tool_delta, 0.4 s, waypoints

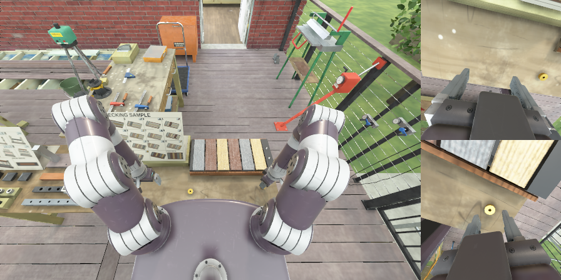R 304 814 282, 0 100 0, 82 0 57, 50. L -315 766 270, 0 100 1, 100 0 1, 94. Base. Head 0 55. Camera 880, 0 82 57, 100 0 0

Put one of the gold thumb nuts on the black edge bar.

R500500505500500500500 L500500500500500500501 B500500500 E500500
